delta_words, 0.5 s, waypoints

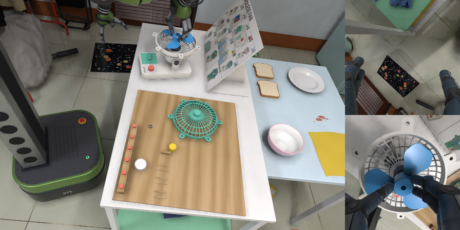R 88 598 892, 2 100 -1, 75 -2 -66, 28, tips 0 -23 145, 12 22 146, -12 23 147. L -227 829 1182, 32 92 22, -76 39 -52, 126, tips 0 75 145, 12 -74 147, -12 -74 147. Base. Camera 1578, 9 79 61, 99 -11 0

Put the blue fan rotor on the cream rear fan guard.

R down 22 away 1 tipaway 0 close 15t500508498i500494498m500492498 L right 0 tipaway 0i500500500m500500500 B500500500
